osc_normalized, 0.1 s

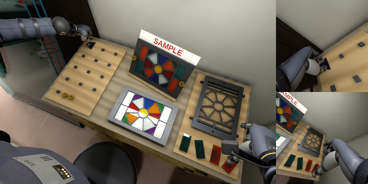R 460 -402 250, 0 0 -100, 100 0 0, 72, tips 15 -12 123, 15 106 124, 6 44 74, -10 40 66, -21 39 60. L 635 398 55, 0 0 -100, -98 -20 0, 3, tips 15 -34 124, 16 -60 125, 7 -44 75, -10 -40 66, -21 -39 59. Base. Camera 270 -194 708, 34 25 -91, 54 -84 -3

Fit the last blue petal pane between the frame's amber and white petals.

[0.000, 0.000, 0.000, 0.000, 0.000, 0.000, -0.49, 0.000, 0.000, 0.000, 0.000, 0.000, 0.000, 0.000, 0.000, 0.000, 0.000, 0.000, 0.000, 0.000, 0.000, 0.000, 0.006, 0.020, -0.028, -0.004, -0.002, -0.007, 0.93, 0.000, 0.000, 0.000, 0.000, 0.000, 0.000, 0.000, 0.000, 0.000, 0.000, 0.000, 0.000, 0.000, 0.000, 0.000, 0.000, 0.000, 0.000]
